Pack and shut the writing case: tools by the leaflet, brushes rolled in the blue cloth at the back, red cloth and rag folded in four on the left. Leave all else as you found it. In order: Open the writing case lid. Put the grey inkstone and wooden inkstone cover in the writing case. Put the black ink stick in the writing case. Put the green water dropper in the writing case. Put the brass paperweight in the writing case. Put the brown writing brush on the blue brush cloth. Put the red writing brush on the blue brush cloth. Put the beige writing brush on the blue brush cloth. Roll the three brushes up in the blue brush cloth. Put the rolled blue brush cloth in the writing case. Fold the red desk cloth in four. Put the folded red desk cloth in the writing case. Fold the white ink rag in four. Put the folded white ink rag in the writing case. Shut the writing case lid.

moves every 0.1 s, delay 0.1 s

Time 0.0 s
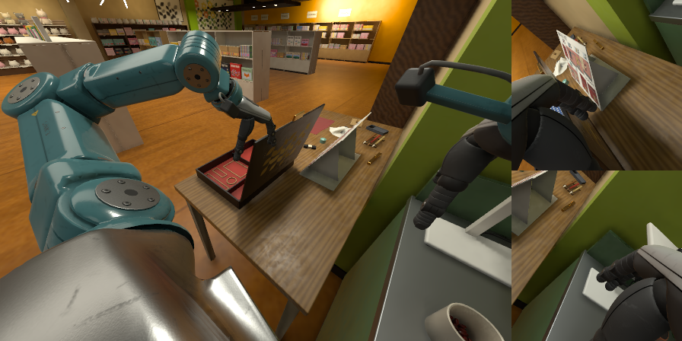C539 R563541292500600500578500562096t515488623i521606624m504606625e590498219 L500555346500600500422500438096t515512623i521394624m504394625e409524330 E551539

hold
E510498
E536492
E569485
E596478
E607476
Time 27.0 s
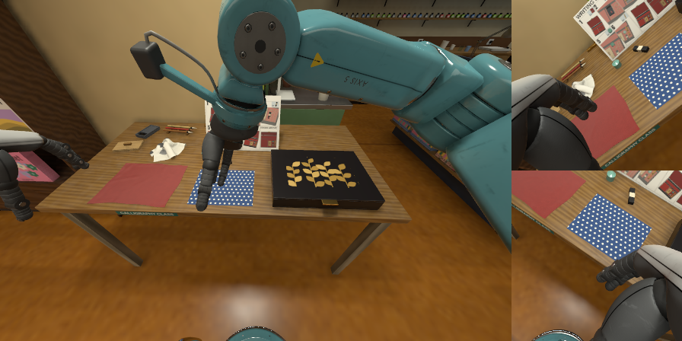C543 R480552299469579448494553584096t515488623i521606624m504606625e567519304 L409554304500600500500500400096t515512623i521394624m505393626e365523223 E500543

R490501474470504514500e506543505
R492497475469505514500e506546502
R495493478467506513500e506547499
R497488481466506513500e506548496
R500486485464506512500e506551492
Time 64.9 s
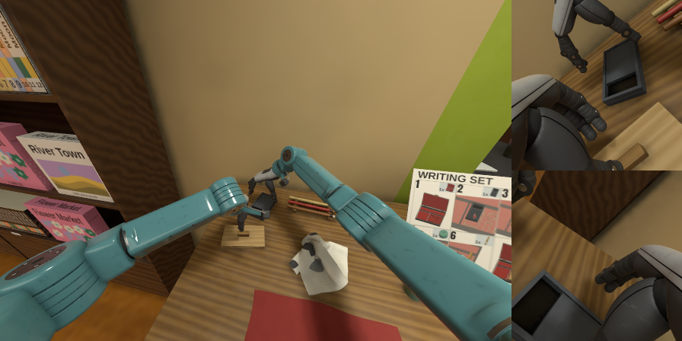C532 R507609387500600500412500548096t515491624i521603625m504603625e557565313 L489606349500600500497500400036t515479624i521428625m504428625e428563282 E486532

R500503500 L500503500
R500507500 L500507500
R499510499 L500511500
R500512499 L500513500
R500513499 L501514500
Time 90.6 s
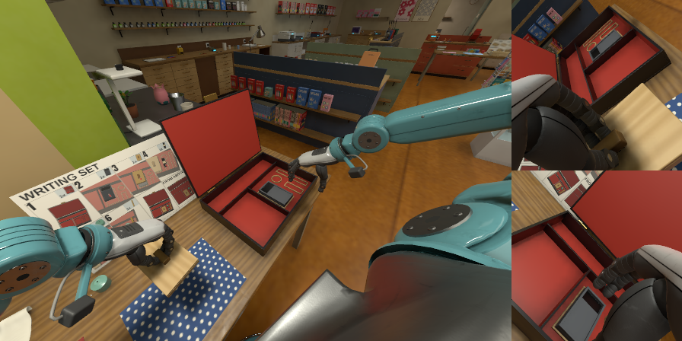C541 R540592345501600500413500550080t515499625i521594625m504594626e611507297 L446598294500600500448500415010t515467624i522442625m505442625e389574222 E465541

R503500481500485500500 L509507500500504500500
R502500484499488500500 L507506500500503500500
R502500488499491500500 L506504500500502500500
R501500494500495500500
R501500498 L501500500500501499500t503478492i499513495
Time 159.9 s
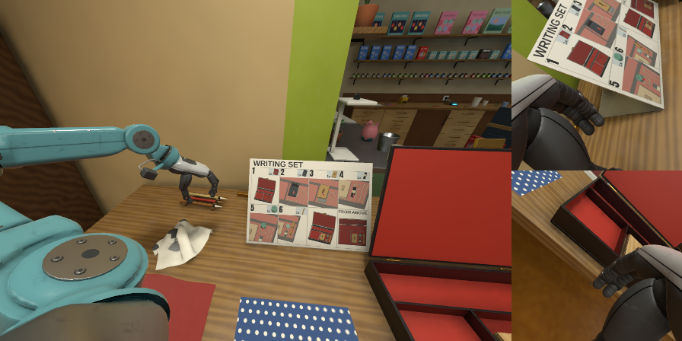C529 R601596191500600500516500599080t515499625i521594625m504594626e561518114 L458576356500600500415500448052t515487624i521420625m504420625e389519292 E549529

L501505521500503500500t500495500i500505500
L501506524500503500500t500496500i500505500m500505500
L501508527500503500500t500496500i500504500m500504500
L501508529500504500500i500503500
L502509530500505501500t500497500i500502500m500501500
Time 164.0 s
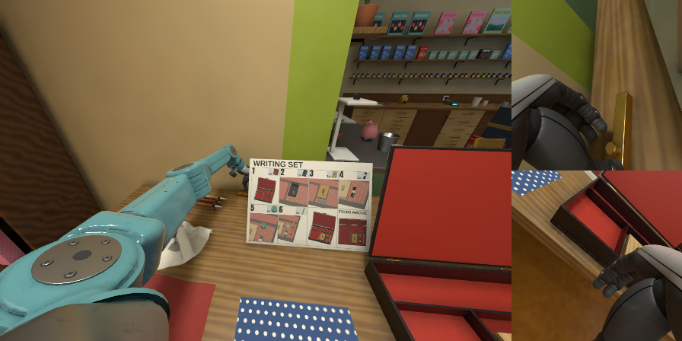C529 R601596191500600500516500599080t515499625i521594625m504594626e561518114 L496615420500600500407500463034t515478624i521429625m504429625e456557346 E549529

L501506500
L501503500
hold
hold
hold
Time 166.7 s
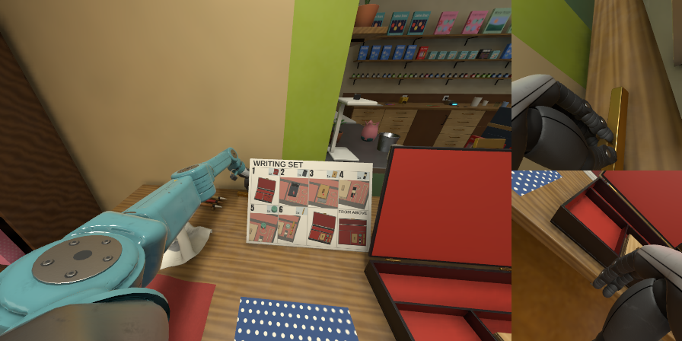C529 R601596191500600500516500599080t515499625i521594625m504594626e561518114 L496619420500600500407500463002t515463624i522444626m504448625e459558346 E549529

L499498500
L499496501
L499492501t503478491i498516493
L500489500t504475489i497518492m501508496
L499489499t504473487i497520490m501509495
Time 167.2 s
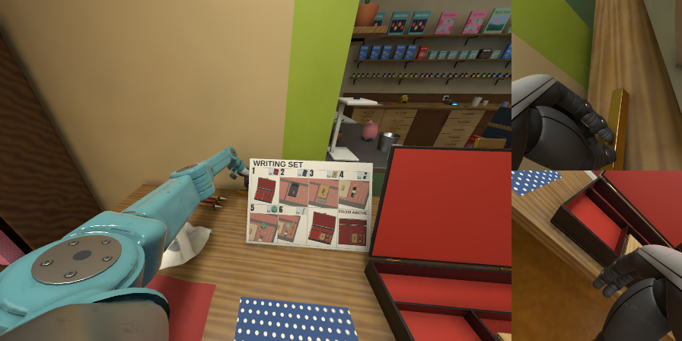C529 R601595191500600500516500599080t515499625i521594625m504594626e561518114 L496617420500600500407500463001t515462624i523445626m504447625e459557346 E549529

R500500500 L499490499t505472486i497521489
L499489500t503472486i501523489
L500489500t500473487i499525488m500505497
L499490500
L499493500
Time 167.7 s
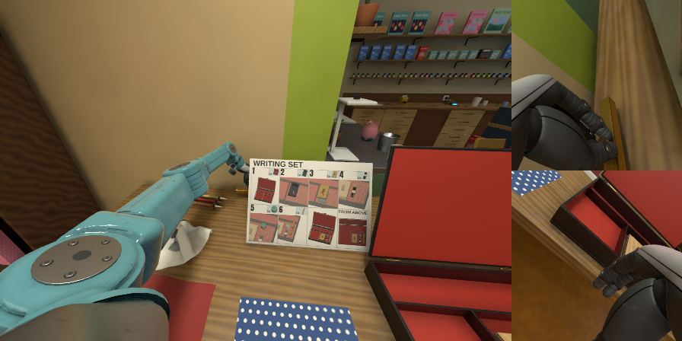C529 R601595191500600500516500599080t515499625i521594625m504594626e561518114 L496612420500600500407500463000t519460623i522442626m504452623e454556346 E549529

hold
Li496527487m501504499
Lt504475487i496524489m501507497
hold
hold
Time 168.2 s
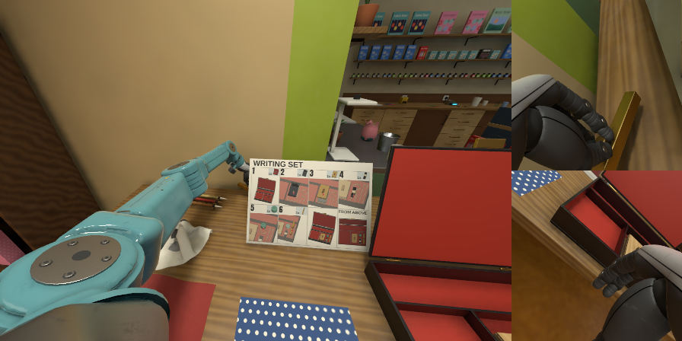C529 R601596191500600500516500599080t515499625i521594625m504594626e561518114 L495611420500600500407500463000t514458622i523443626m503452623e454555346 E549529

L500500499
L499504499t505481491
L498507499i498517492
L498507498
L498506498t505480490i498518491m502507497
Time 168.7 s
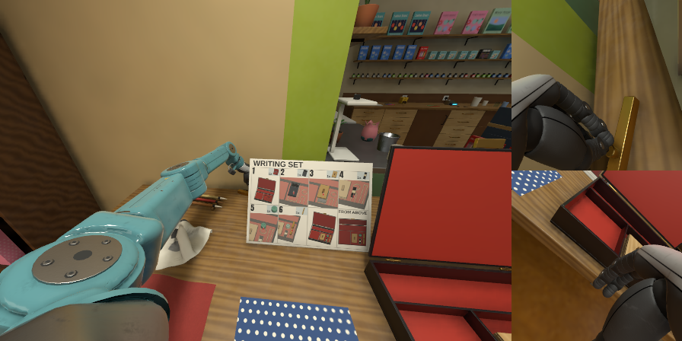C529 R601596191500600500516500599080t515499625i521594625m504594626e562518114 L495613420500600500407500463000t514452620i521449625m503453623e453556346 E549529

L497506498i499520490
L497506499
L499504499t503484492i499516493m500506497
Lt502492496i499510496m499503499
L500500500t501499499i501506498m499500500
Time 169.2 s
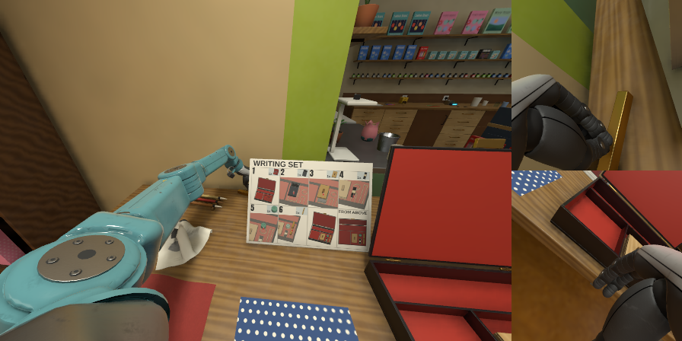C529 R601596191500600500516500599080t515499625i521594625m504594626e562518114 L494615419500600500407500463000t513453621i517447625m504452624e451558346 E549529

Lt501507501i505502500m500497501
hold
Lt500506501i501500500m500498501
L500499502500499500500t500507501i500497500m499495501
L500498503500497500500t500513502i500487502m499487502
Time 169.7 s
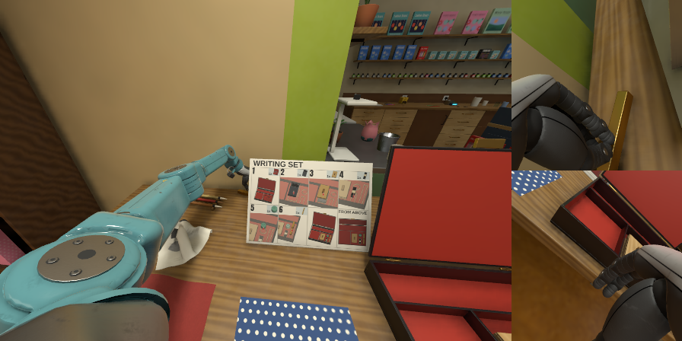C529 R601596191500600500516500599080t515499625i521594625m504594626e562518114 L494615419500600500407500463000t514459622i522448626m503450625e451558346 E549529

L500498504499495499500t500518501i500480501m500482500
L500499504499492499500t500516501m501485500
L501499503499490498500i499491499m501489500
L500500502499489499500t500504501m501495500
L500500502498489499500t501501501
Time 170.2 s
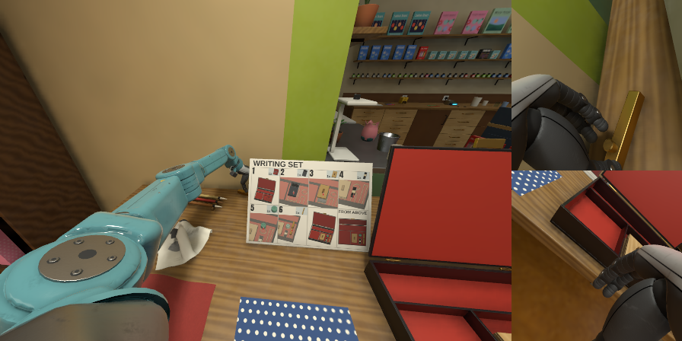C529 R601596191500600500516500599080t515499625i521594625m504594626e561518114 L494614421502600498413501451035t514479623i522428626m504429626e450558345 E549529

L500500503498489498500
L500500502499489498500t501499500
L500500502499489499500i500501499
L500500502499489499500t500499500
L501500501499489498500
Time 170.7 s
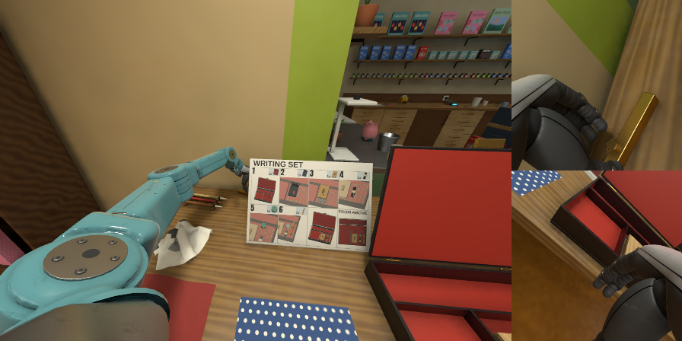C529 R601596191500600500516500599080t515499625i521594625m504594626e562518114 L495614422505600496425501434035t515479624i521428626m504428626e445558345 E549529

L501500501498489498500
L501500501498489498500
L501500501499489499500
L500500500499489499500
L501500500499489498500
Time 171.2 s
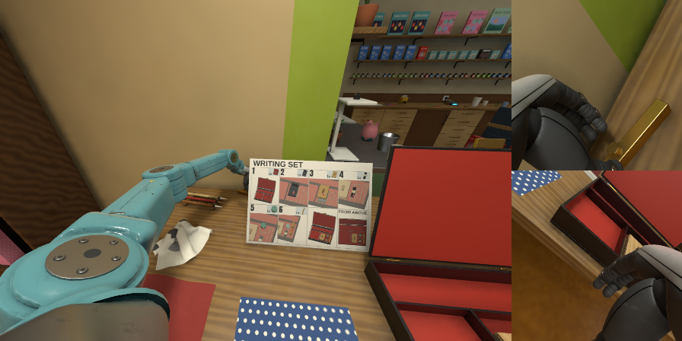C529 R601596191500600500516500599080t515499625i521594625m504594626e561518114 L495614422508600495440501420034t515478624i521429625m504428626e442557344 E549529

L502500501498489498500
L501500501498490499500
L501500500499491499500
L501500500500493499500
L501500500499494499500
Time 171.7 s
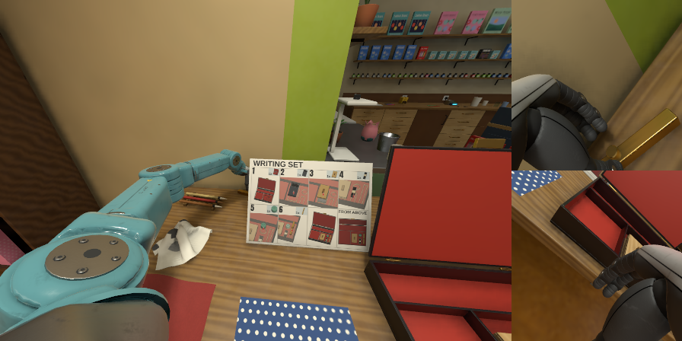C529 R601596191500600500516500599080t515499625i521594625m504594626e562518114 L496614422512599494455500411034t515478624i521429625m504428626e440557344 E549529

hold
L500500500500499500500
hold
hold
L500505500
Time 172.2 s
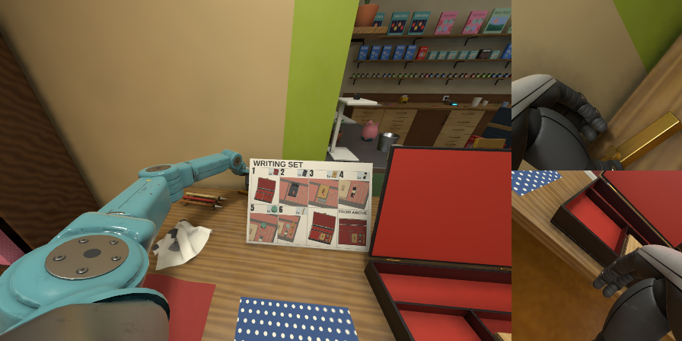C529 R601596191500600500516500599080t515499625i521594625m504594626e562518114 L496614422513599494459500409034t515478624i521429625m504428626e439557344 E549529

L500510500
L500512500
L500512500
L500512500
L501511500
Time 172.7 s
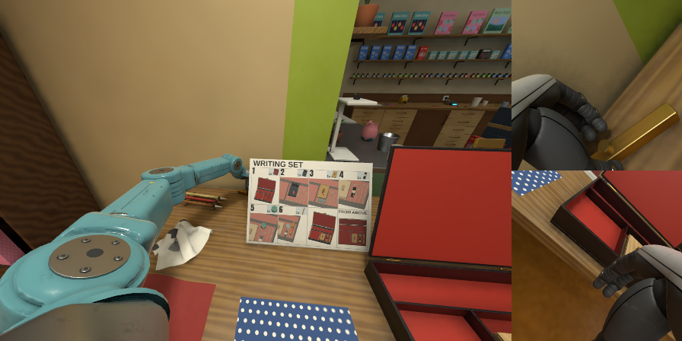C529 R601596191500600500516500599080t515499625i521594625m504594626e562518114 L496620422513599494459500409034t515478624i521429625m504428626e440559344 E549529

hold
L500502500
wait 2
Lt500495500i500505500m500506500
Lt500489500i500510500m500512500
Lt500489500i500511500m500513500
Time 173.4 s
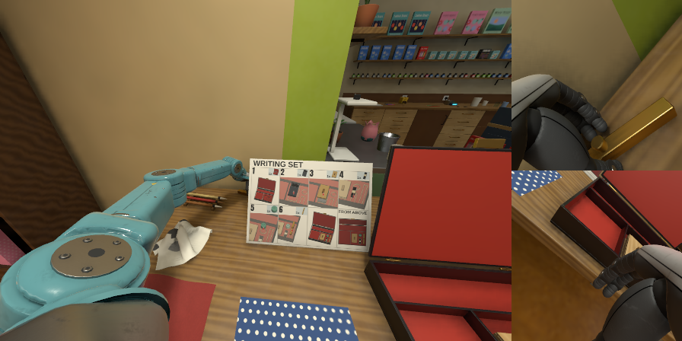C529 R601596191500600500516500599080t515499625i521594625m504594626e561518114 L496622422513599494459500409032t515477624i521430625m504430626e441560343 E549529

Lt500491500i500507500m500506499
Lt500502500i500505500m500504499
Lt501495498i499502499
Lt502484494i499509496m500507497
Lt503474490i499514494m500509496
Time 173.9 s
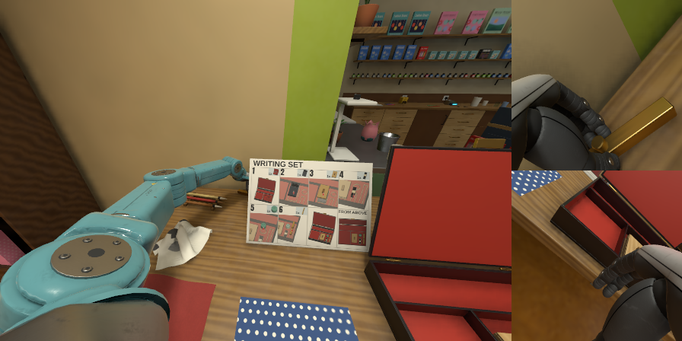C529 R601596191500600500516500599080t515499625i521594625m504594626e561518114 L496622422513599494459500409015t515470624i521440625m504440626e441560343 E549529

Lt503472489i499515494m501510495
hold
hold
Li500515494m500510496
hold
hold
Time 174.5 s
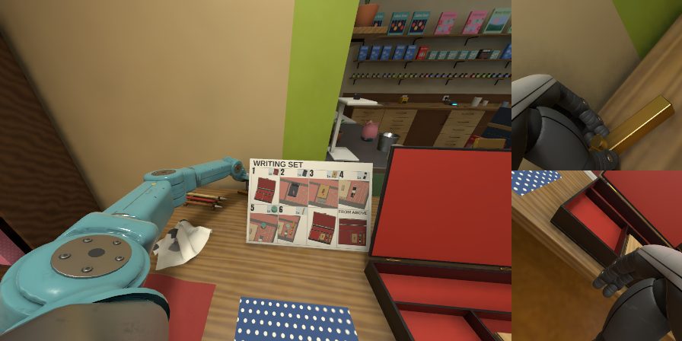C529 R601596191500600500516500599080t515499625i521594625m504594626e562518114 L496622422513599494459500409012t516468624i521441625m505441625e441560343 E549529

L498496499t502475491i499514495
L496492499
L495488499t501477491m500509496
L496487498t501478492i499513495
L495487498t501480493i499512495e492491500
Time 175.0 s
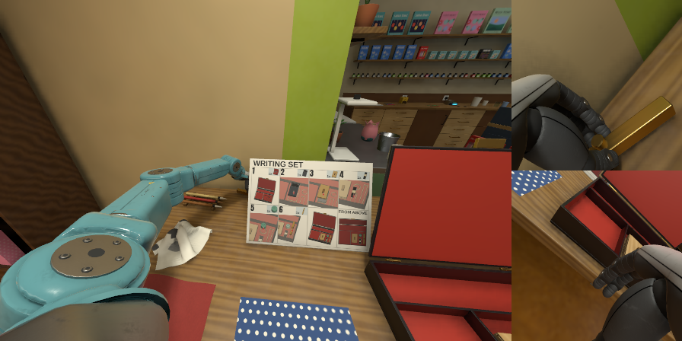C529 R601595191500600500516500599080t515499625i521594625m504594626e562518114 L495620422513599494459500409012t516468624i521440625m504440626e439559343 E549529

L495488499t501481493m501508496e494491501
Li499511496
L499497499t501482493
Lt501480493
Lt501479492i499512495m500509496
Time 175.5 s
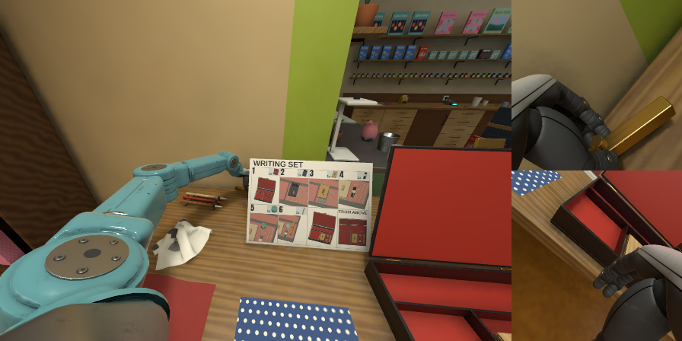C529 R601595191500600500516500599080t515499625i521594625m504594626e561518114 L493616421513599494459500409012t515468624i521440625m504440626e437556343 E549529

L499497500t501478492i499513495
L493495500
L486492500500502500500t502477492
L478490499500503500500
L474488497500503500500
